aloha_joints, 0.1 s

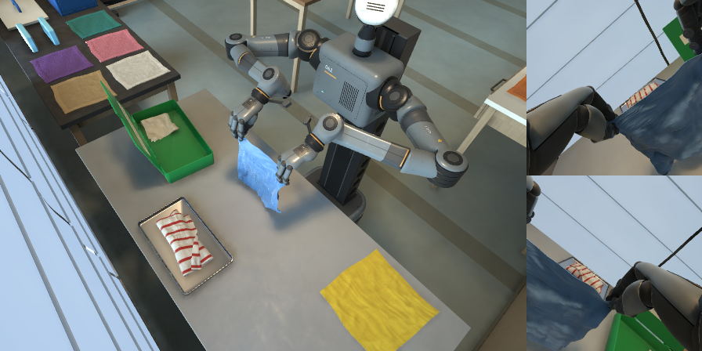R joints 64 61 -58 135 33 -88 82, 549 -67 267, 31 1 -95, 95 3 31, 0, tips 14 45 123, 24 50 125, 6 52 126, -13 48 121. L joints 54 81 -51 140 38 -70 77, 547 147 256, 30 -3 -95, -95 8 -30, 0, tips 12 -44 123, 24 -48 124, 6 -53 127, -13 -48 121. Torso joints 633. Base. Camera 1023 589 1106, -40 -45 -80, -77 64 3
[0.937, 1.410, -0.892, 2.449, 0.655, -1.226, 1.339, 0.00, 0.012, -0.044, 0.123, 0.024, -0.048, 0.124, 0.006, -0.053, 0.127, -0.013, -0.048, 0.121, 1.118, 1.064, -1.011, 2.354, 0.572, -1.528, 1.433, 0.00, 0.014, 0.045, 0.123, 0.024, 0.050, 0.125, 0.006, 0.052, 0.126, -0.013, 0.048, 0.121, 0.633, 0.000, 0.000, 0.000]

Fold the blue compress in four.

[0.925, 1.382, -0.915, 2.417, 0.629, -1.215, 1.331, 0.00, 0.022, -0.080, 0.102, 0.022, -0.026, 0.112, 0.006, -0.036, 0.117, -0.013, -0.048, 0.121, 1.103, 1.055, -1.028, 2.326, 0.556, -1.505, 1.424, 0.00, 0.022, 0.080, 0.103, 0.022, 0.026, 0.112, 0.006, 0.037, 0.118, -0.013, 0.048, 0.121, 0.633, 0.000, 0.000, 0.000]
